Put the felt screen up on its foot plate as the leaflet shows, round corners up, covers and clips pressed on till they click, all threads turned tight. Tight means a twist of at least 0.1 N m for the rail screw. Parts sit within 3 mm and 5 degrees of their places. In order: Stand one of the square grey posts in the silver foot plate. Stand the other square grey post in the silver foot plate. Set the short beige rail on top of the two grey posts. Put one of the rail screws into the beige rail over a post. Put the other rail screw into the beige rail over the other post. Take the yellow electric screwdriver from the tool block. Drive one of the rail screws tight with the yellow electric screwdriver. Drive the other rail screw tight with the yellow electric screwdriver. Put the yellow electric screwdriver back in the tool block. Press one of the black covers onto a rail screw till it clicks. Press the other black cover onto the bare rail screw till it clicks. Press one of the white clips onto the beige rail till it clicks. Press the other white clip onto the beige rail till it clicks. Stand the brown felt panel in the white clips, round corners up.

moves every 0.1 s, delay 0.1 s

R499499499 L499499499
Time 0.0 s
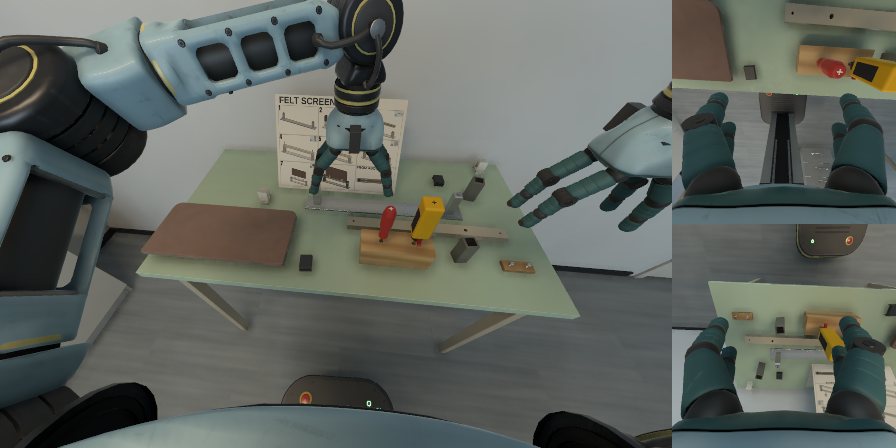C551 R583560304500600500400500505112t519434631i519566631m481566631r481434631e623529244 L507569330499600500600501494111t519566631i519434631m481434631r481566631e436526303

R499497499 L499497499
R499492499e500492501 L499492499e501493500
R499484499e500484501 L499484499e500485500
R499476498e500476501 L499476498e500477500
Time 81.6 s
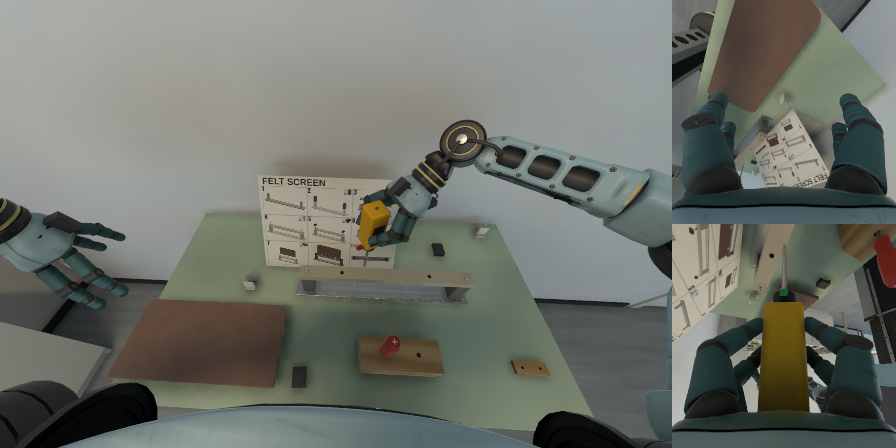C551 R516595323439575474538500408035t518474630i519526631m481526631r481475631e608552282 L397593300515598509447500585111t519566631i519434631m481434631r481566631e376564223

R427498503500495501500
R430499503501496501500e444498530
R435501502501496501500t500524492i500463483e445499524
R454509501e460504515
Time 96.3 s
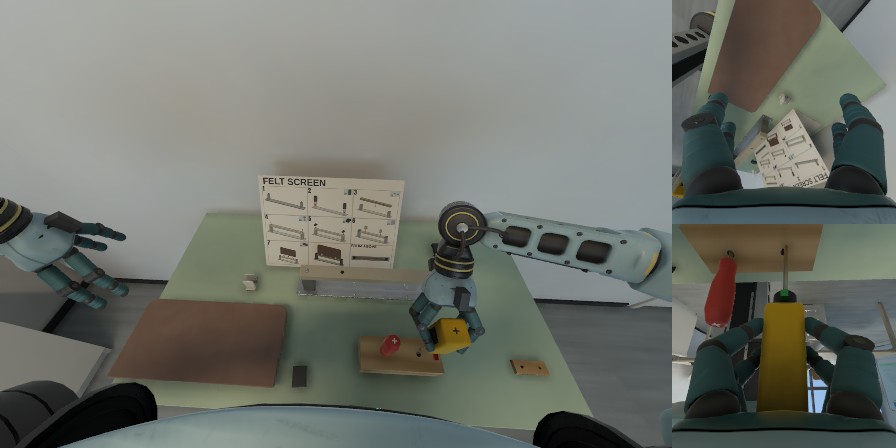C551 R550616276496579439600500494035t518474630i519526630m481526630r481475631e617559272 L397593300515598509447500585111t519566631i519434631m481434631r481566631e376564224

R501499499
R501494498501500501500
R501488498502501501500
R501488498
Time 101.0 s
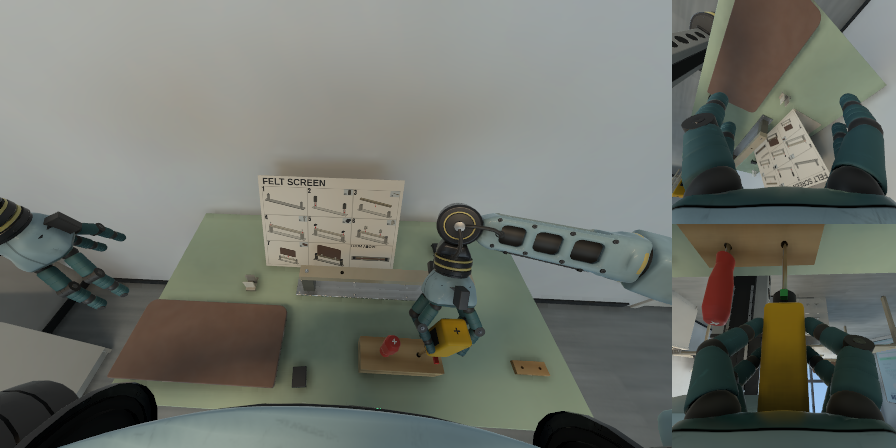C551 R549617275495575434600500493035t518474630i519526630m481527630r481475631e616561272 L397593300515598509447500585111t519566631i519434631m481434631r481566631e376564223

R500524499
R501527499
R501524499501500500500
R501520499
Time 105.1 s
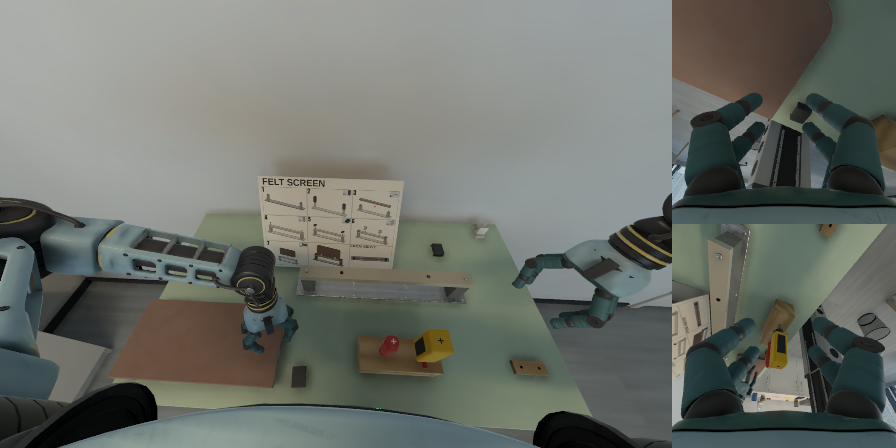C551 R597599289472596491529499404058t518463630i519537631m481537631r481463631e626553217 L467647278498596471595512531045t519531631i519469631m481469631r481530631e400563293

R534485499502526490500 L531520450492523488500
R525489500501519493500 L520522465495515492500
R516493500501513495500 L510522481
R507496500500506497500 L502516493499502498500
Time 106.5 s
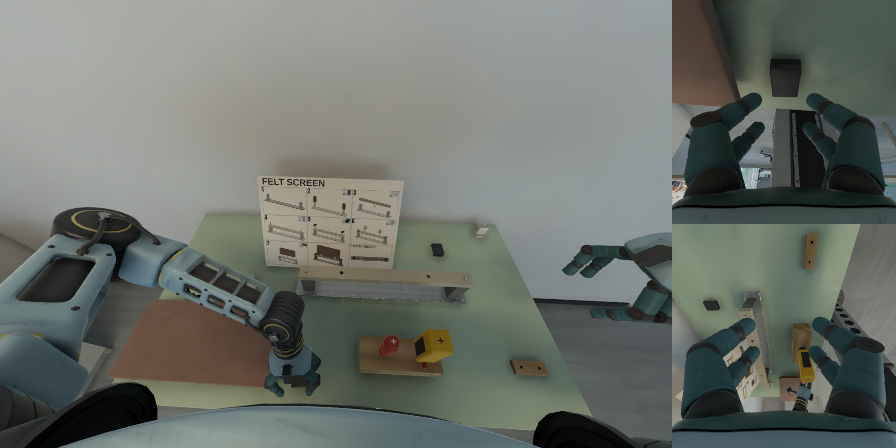C551 R611594289483599501495500400058t518463630i519537631m481537631r481463631e625552213 L477657261501593462600501504045t519531631i519469631m481469631r481531631e410572298

hold
L500509498501501499500
L500517498
L500520498
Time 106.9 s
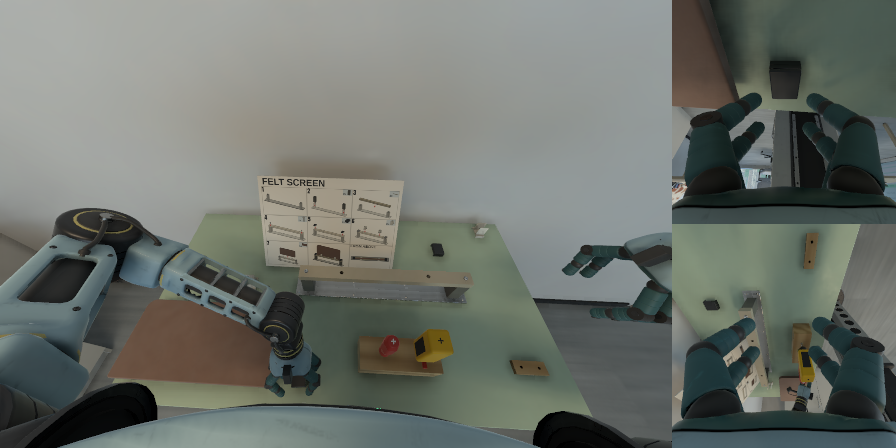C551 R611594289483599501495500400058t518463630i519537631m481537631r481463631e625552213 L477659261501593463600500504045t519531631i519469631m481469631r481531631e410573297

L499517499
L499510499
hold
hold
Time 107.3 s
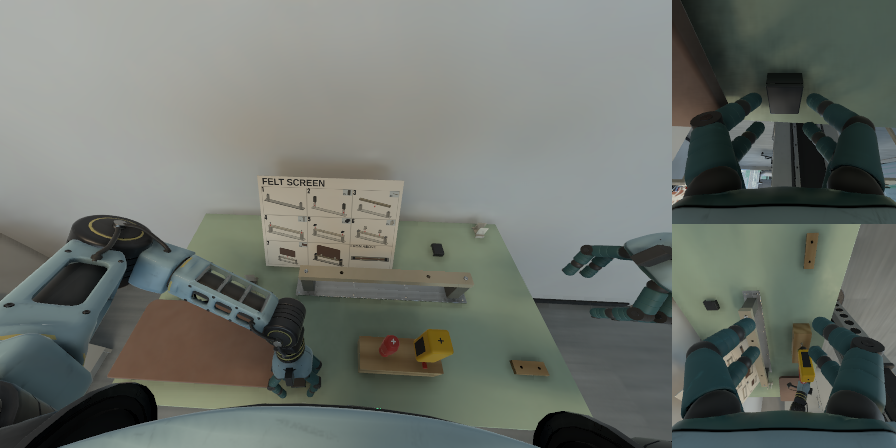C551 R611594289483599501495500400058t518463630i519537631m481537631r481463631e625552213 L477664261501593463600500503045t519531631i519469631m481469631r481531631e411576297

hold
Lt500488500i500512500m500512500r500489500
Lt500496499i500506499m500506499r500494499
Lt500497500i500504500m500504500r500496500
Lt500495500i500505500m500505500r500495500
Lt500501500i500499500
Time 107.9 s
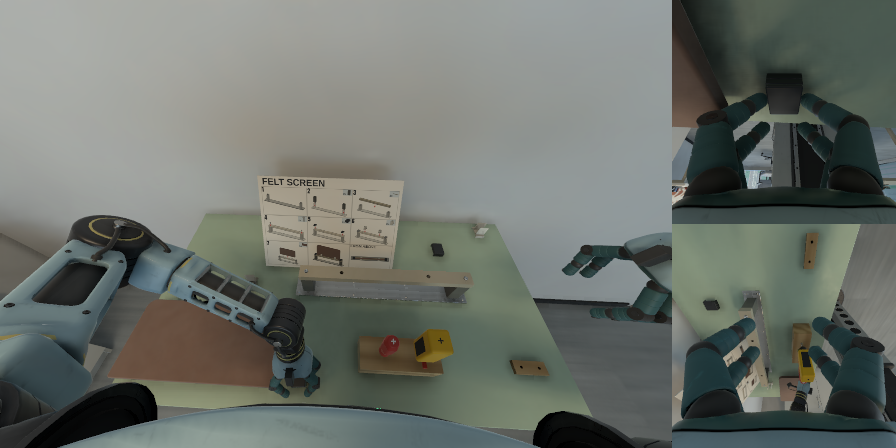C551 R611594289483599501495500400058t518463630i519537631m481537631r481463631e625552213 L477664261501593463600500503034t519525631i519475631m481476631r481524631e411576297

Lt500501500
Lt500496499i500507498m500505498r500495498
Lt500488497i500518495m500514495r500486495
Lt500482495i500526491m500521491r500478491
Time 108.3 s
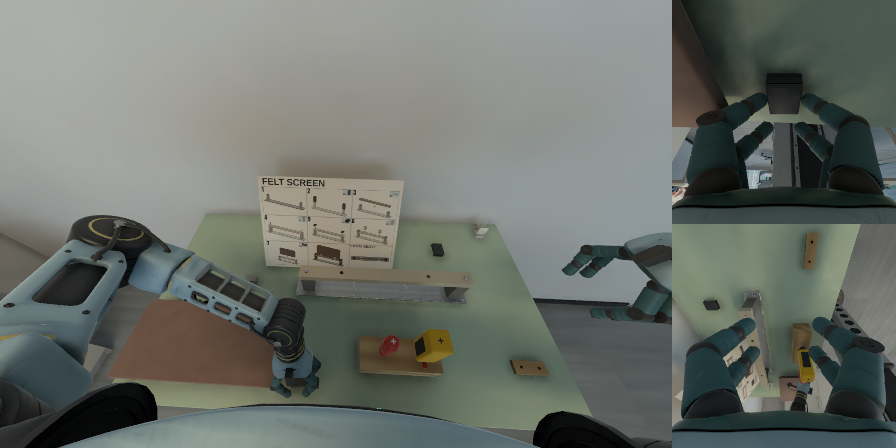C551 R611594289483599501495500400058t518463630i519537631m481537631r481463631e625552213 L477664261501593463600500503031t519524631i519477631m481481630r481519630e411576297

Li500525491m500519492r500481492
Lt500482494i500526490m500513494r500487494
Lt500483494i500525490m500507497r500493497
Lt500485495i500523491m500506498r500495498
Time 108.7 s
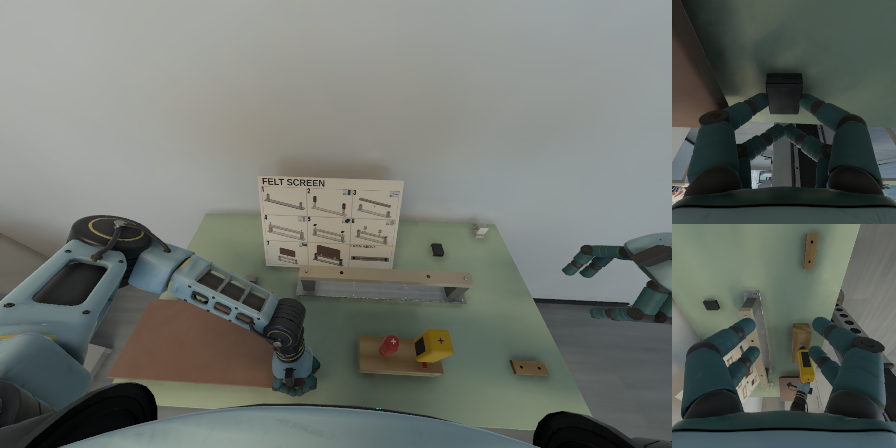C551 R611594289483599501495500400058t518463630i519537631m481537631r481463631e625552213 L477664261501593463600500503028t519522631i519478631m481494626r481506626e411576297

Li500522492m500504498r500496498
Lt500486496i500521493m500504499r500496499
Lt500487496m500503499r500497499
L499493500i500520493m500502499r500498499
L499481501t500488497i500519494r500498499
L500466507m500502499
L500454517500501500500t500489497m500501499r500499499
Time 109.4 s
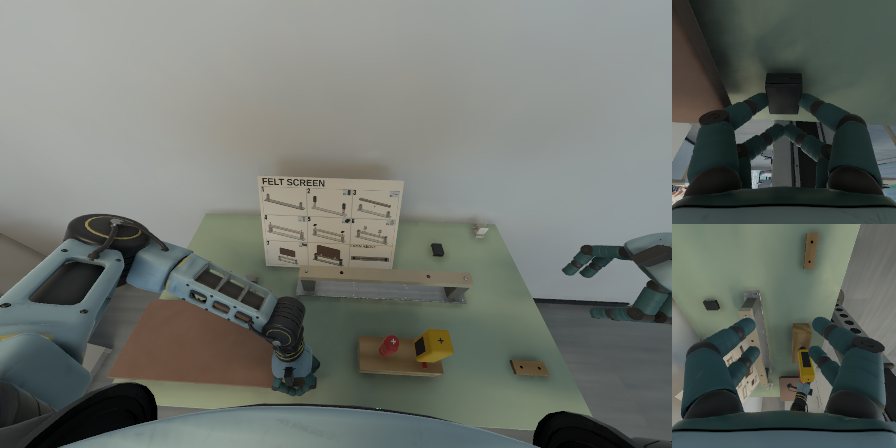C551 R611594289483599501495500400058t518463630i519537631m481537631r481463631e625552213 L477660262502593463600500503028t519522631i519477631m481493626r481507626e410573297

L500447527500502500500i500518494m500501500
L500444533t500490497r500499500
L500445538499503500500i500517494m500500501r500500501e494464502
L501450543499503500500i500517495e497468502
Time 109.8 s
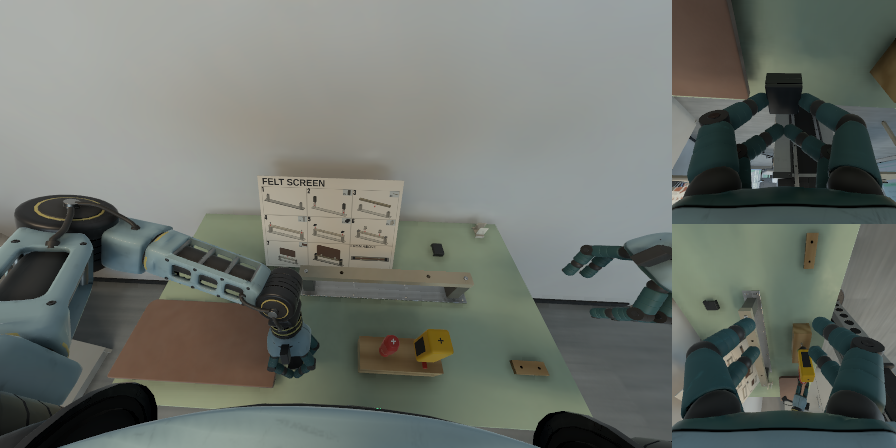C551 R611594289483599501495500400058t518463630i519537631m481537631r481463631e625552213 L478644270501593464600499502028t519522631i519477631m481493627r481507626e406564298

L501462551500503500500t500491497i500516495
L501478559500503501500m500499500r500501500
L501491565t500492498i500515496
L502498568500502500500
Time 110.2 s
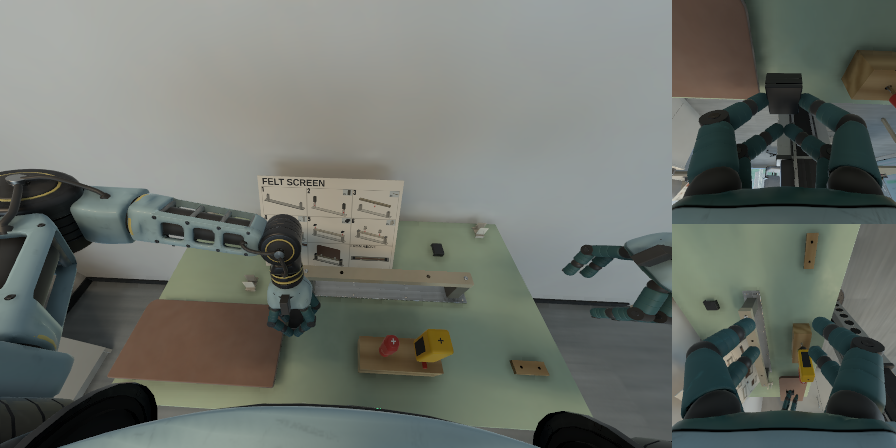C551 R611594289483599501495500400058t518463630i519537631m481537631r481463631e625552213 L478629288500593464600500499028t519522631i519477631m481492628r481508627e406555298

L502503567500502500500t500491498
L501507563501502500500t500490497i500517494m500501499r500499499
L501511550502502500500
L500517530
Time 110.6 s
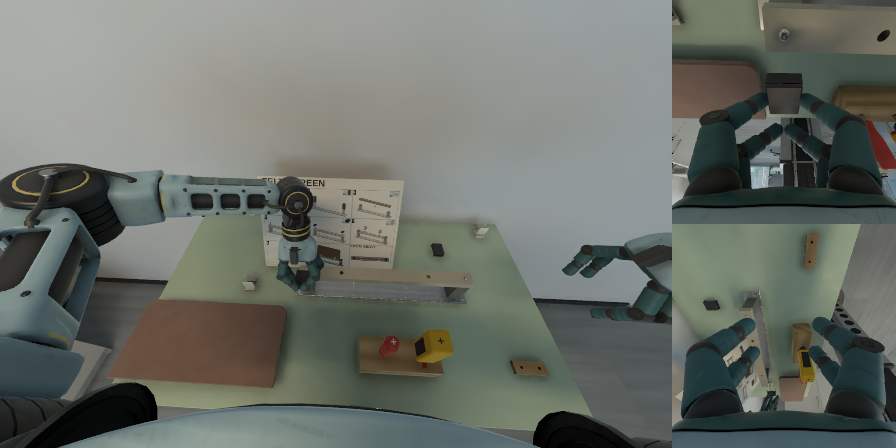C551 R611594289483599501495500400058t518463630i519537631m481537631r481463631e625552213 L479630312499593462600500496028t519522631i519477631m481492627r481508627e413556302

L499517512
L498511503
Lt500489497m500501500r500499500
Li500517494
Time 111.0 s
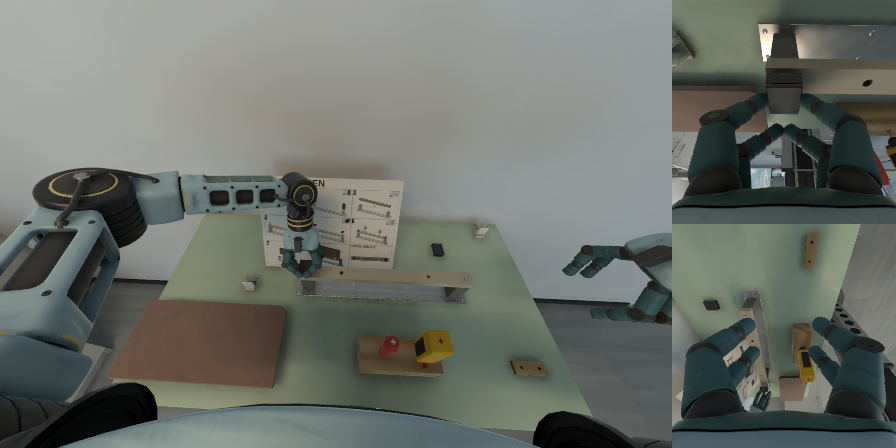C551 R611594289483599501495500400058t518463630i519537631m481537631r481463631e625552213 L479635320498593463600500495028t519522631i519478631m481492627r481508627e417559303

hold
hold
L499501501497501501500
L499502502495502502500
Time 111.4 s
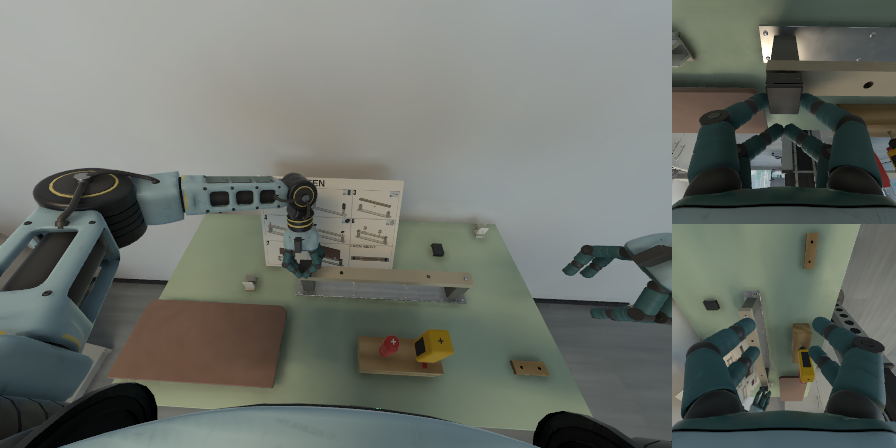C551 R611594289483599501495500400058t518463630i519537631m481537631r481463631e625552213 L479635320498593463600500495028t519522631i519478631m481493627r481507627e417560304

L499503502495502502500
L500504500t500490497i500516495m500499500r500501500
L499505499
L499507499
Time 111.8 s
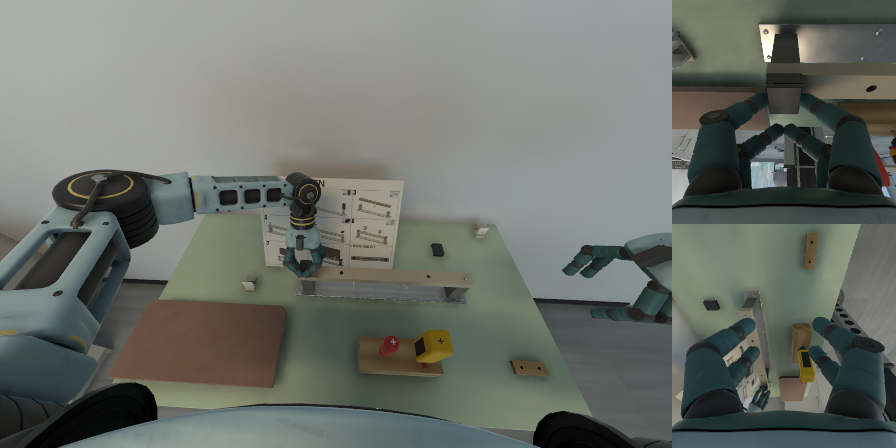C551 R610594289483599501495500400058t518463630i519537631m481537631r481463631e625552213 L479637321495591459600502493028t519522631i519478631m481492627r481508627e420561304

L498508499
L499507499i500517494m500501499r500499499
L499504499
Lt500489497i500518494m500502499r500498499
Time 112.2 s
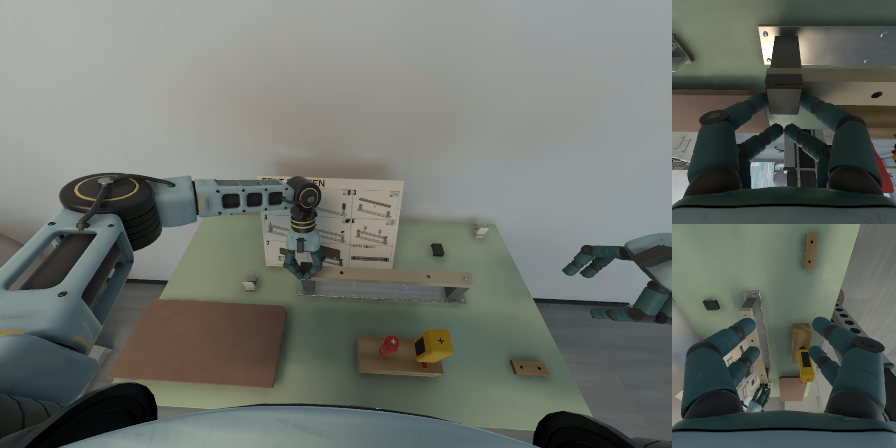C551 R611594289483599501495500400058t518463630i519537631m481537631r481463631e625552213 L479639321495591459600502493028t518522631i519477631m481492626r481508626e421562305

Lt500489497i500520493m500503499r500497499
L499502500t500488497i500521493m500504499r500496499
hold
Lt500491497i500516495m500502499r500498499
Lt500497500i500505499m500501500r500499500
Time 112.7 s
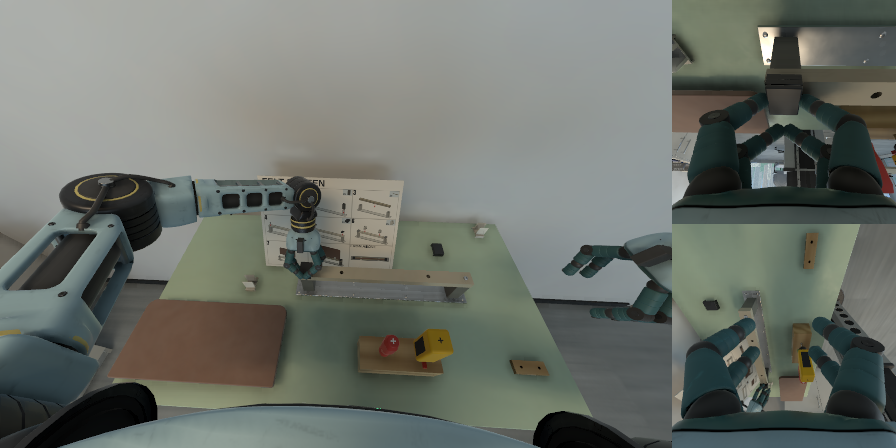C551 R611594289483599501495500400058t518463630i519537631m481537631r481463631e625552214 L479639321496591459600502493028t518522631i519477631m481493626r481507626e421562305

Lt500501500i500499500m500499500r500501500
Lt500504500i500497500m500496500r500504500
L499502499t500506500i500495500m500494500r500506500
Lt501507501m500486503r500513503
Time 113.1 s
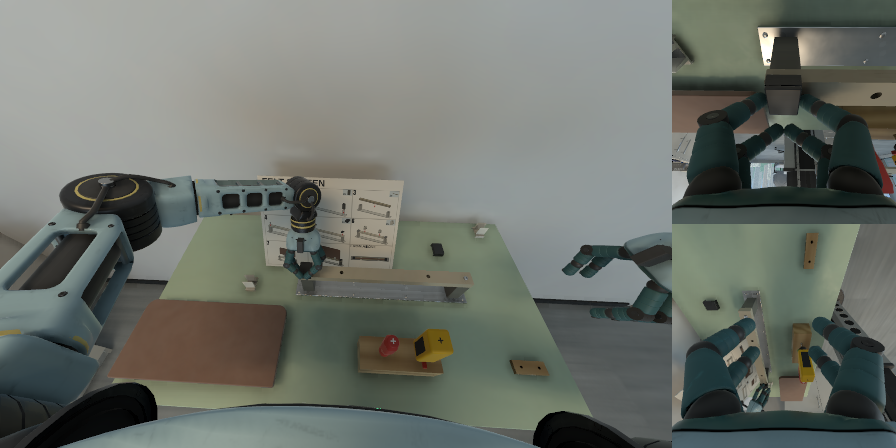C551 R611594289483599501495500400058t518463630i519537631m481537631r481463631e625552213 L479639321496591459600502493033t518524630i519474631m481490627r481510627e421562305

Lt501508501i500498500m500486504r500514504
Li500500499m500487504r500513504
Lt501508501r500509502
Lt501508501i500501500m500495501
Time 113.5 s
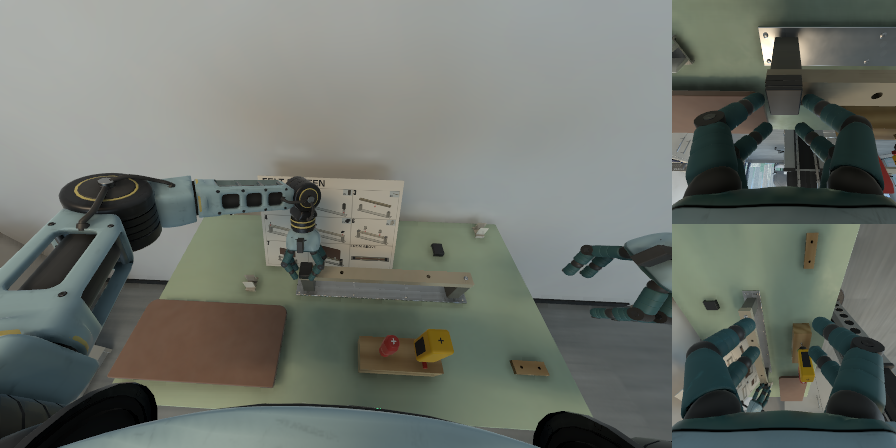C551 R611594289483599501495500400058t518463630i519537631m481537631r481463631e625552213 L479639321496591459600502493038t518527630i519472631m481476631r481524630e421562305

hold
Lm500498500
Lt501506502
Lr500501500
L499501499t501505502
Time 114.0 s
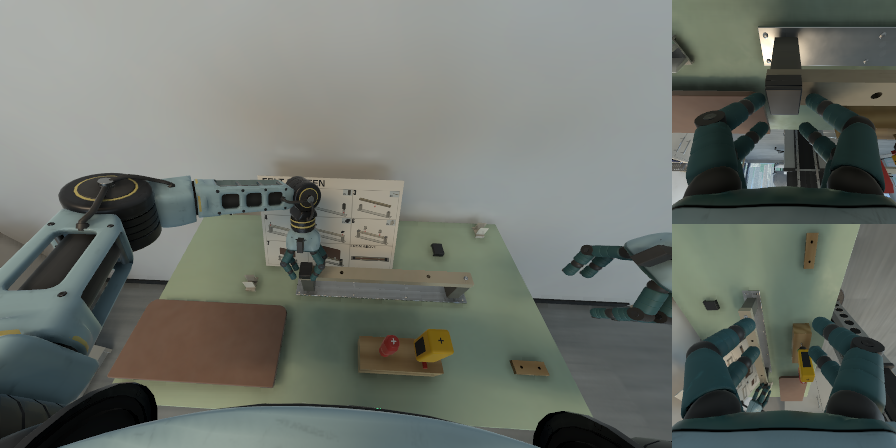C551 R611594289483599501495500400058t518463630i519537631m481537631r481463631e625552213 L479639321496591459600501493040t519530631i519473631m481474631r481526631e421562305

L500497498
L500493498
L500489498t500502500
L499488498t499494499
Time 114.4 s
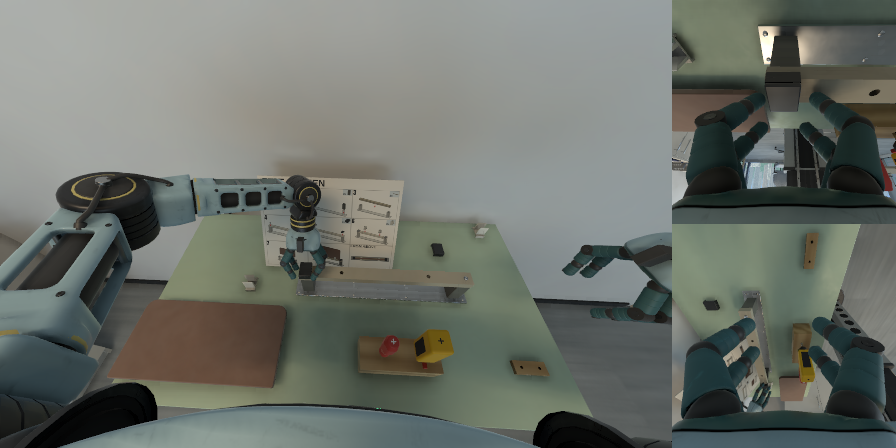C551 R611594289483599501495500400058t518463630i519537631m481537631r481463631e625552213 L479638321496591459600502493045t520534632i519473631m481474631r481526631e420562304

L498491498t499493499
hold
hold
hold
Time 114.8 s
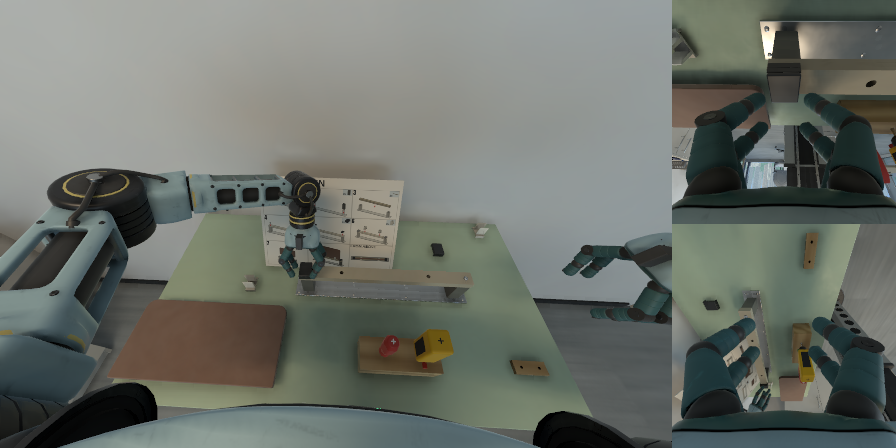C551 R611594289483599501495500400058t518463630i519537631m481537631r481463631e625552213 L479635321495591459600502493038t519528631i519473631m481474631r481527631e420560304

Lt500494500i500506500m500506501r500495501
Lt500487500i500513500m500512501r500489501
Lm500512500r500489500
Lt500496499i500506499m500506499r500494499
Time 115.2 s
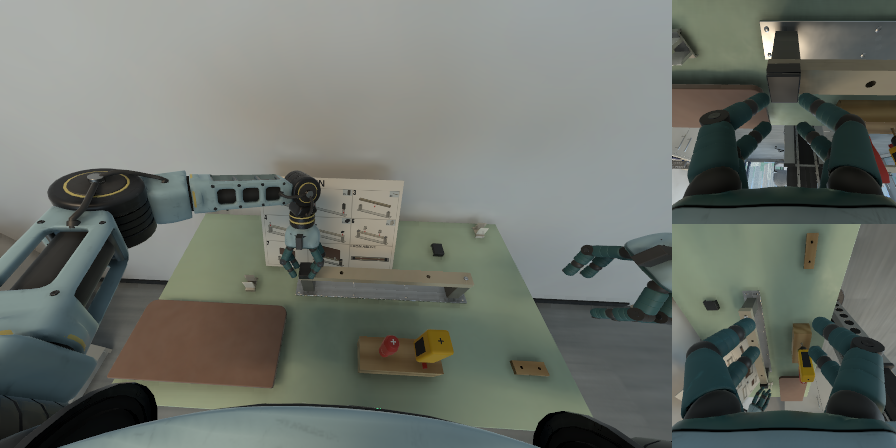C551 R611594289483599501495500400058t518463630i519537631m481537631r481463631e625552213 L479635321495591459600502493019t519518631i519482631m481482632r481519631e420560304

Lt500489495i500517493m500517493r500483493
Lt500496499i500506498m500506498r500495498
Lt500490497i500513495m500514495r500487496
Lt500490496i500515493m500515493r500485494
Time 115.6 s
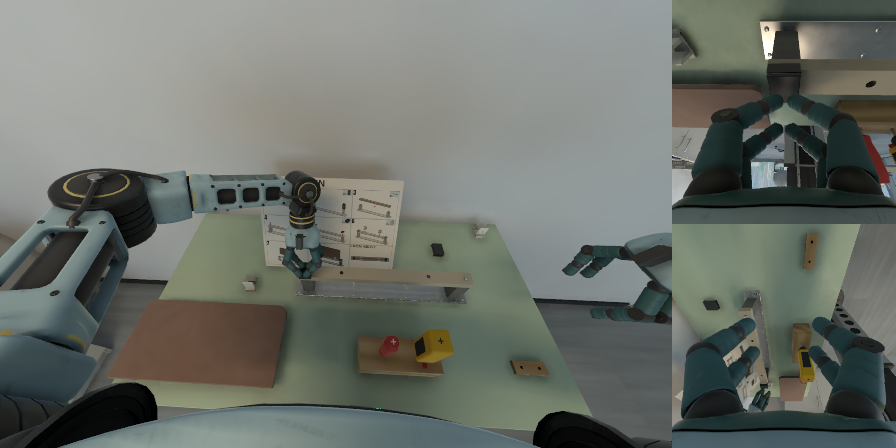C551 R611594289483599501495500400058t518463630i519537631m481537631r481463631e625552213 L479635321495591459600502493002t519511629i519492628m481492628r481509628e420560304

L499500499t500504502i500493503m500493503r500505503
L499503499
L499505499
L499507499e505500502
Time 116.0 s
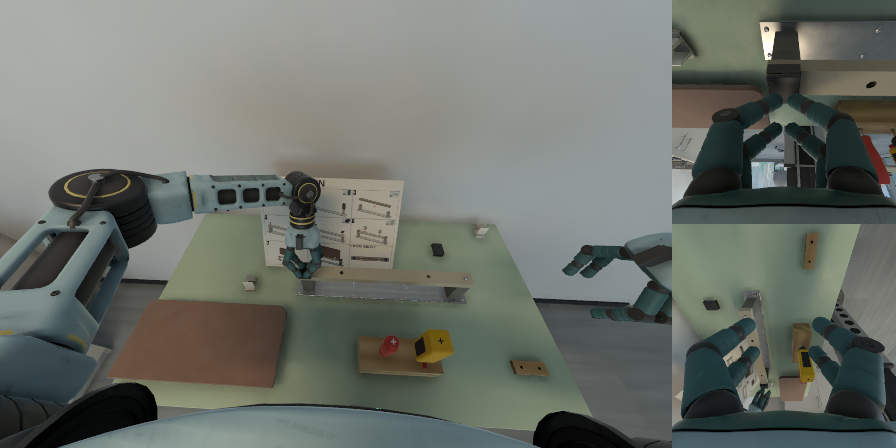C551 R611594289483599501495500400058t518463630i519537631m481537631r481463631e625552213 L479636321495591459600502493007t519513630i519489630m481489630r481511630e420560304

L499507499
L498508499
L498510499t500503501i500498501
L498510499
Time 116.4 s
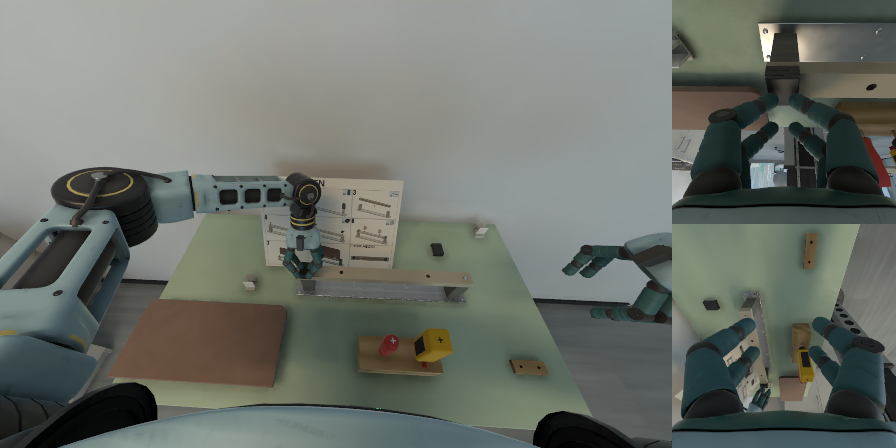C551 R610594289483599501495500400058t518463630i519537631m481537631r481463631e625553214 L479636321496591460600502493009t518512630i519487630m481486631r481514631e420560306

R498499501 L498511499t501504502i500498502
hold
Lt501505503
hold
Lt501506503
